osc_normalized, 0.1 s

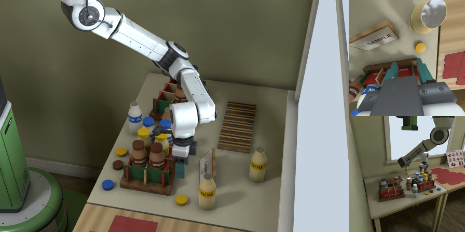R 638 -230 904, 0 1 -100, -21 -98 -1, 52. Base. Camera 627 -1355 2029, -1 78 -63, 100 1 0

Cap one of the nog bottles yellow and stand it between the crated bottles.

[0.003, -0.081, -0.100, 0.000, 0.000, 0.000, -0.10, 0.000, 0.000, 0.000]
